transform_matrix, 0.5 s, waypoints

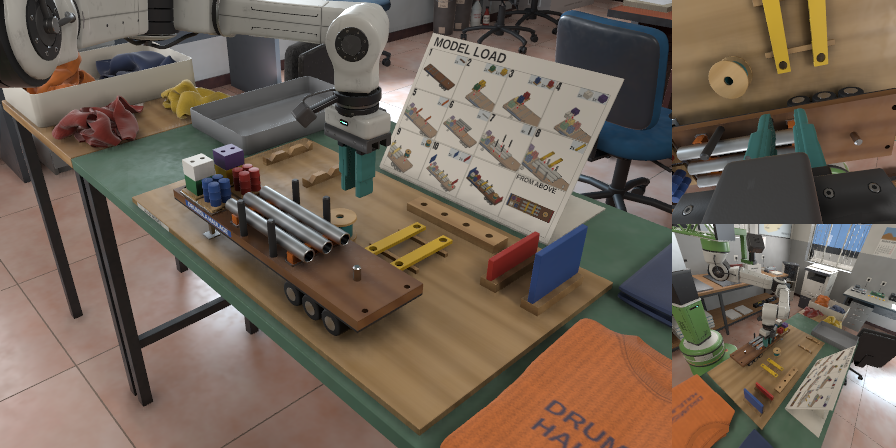R 739 -171 156, -1 0 -100, -31 -95 0, 22. Base. Camera -16 -606 606, 73 46 -51, 52 -85 -2
matrix: 0.950 -0.312 -0.006 0.739 -0.312 -0.950 -0.001 -0.171 -0.006 0.003 -1.000 0.156; gripper: 0.022
base: 0.000 0.000 0.000

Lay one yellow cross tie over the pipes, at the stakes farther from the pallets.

matrix: 0.950 -0.312 -0.002 0.795 -0.312 -0.950 0.000 -0.255 -0.002 0.001 -1.000 0.068; gripper: 0.040
